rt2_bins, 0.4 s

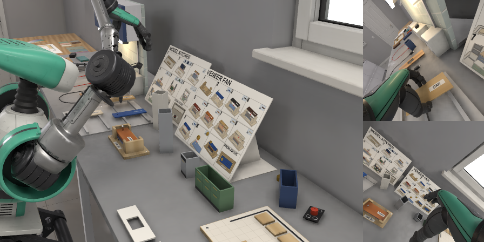R 429 50 405, 0 0 -100, 100 0 0, 96, tips 15 -12 123, 21 106 124, 4 106 125, -13 107 122, -28 104 102. L 558 623 41, 1 0 -100, -4 -100 0, 44, tips 15 -18 124, 23 -77 125, 6 -77 125, -10 -40 63, -21 -39 57. Base. Camera 16 -1181 685, 40 83 -38, 90 -44 -1

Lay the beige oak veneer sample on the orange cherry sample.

0 128 128 128 128 128 128 0 128 128 128 128 128 128 128 128 128 128 128 128 128 128 128 114 68 158 130 131 63 178 128 129 129 128 129 128 128 129 128 128 128 126 128 128 126 128 128 128
